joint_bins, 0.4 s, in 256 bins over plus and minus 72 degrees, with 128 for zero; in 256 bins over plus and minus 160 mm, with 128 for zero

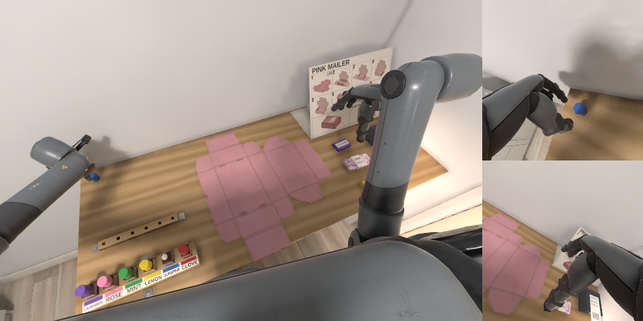R joints 6 16 23 138 25 -111 -2, 437 -381 320, 0 0 -100, 100 0 0, 96, tips 17 -13 122, 29 106 123, 6 107 125, -18 107 121. L joints 27 55 -45 74 31 -65 89, 600 480 62, -6 -9 -99, -52 -85 11, 21, tips 17 -21 124, 26 -72 125, 6 -44 75, -13 -40 67. Torso joints 769. Base. Camera 120 -15 711, 54 -12 -83, -21 -98 0

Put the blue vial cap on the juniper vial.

128 128 128 128 128 128 128 255 128 128 128 128 128 128 128 128 128 128 128 128 129 126 127 125 127 129 128 56 128 128 128 128 128 128 128 128 128 128 128 128 128 128 128 128
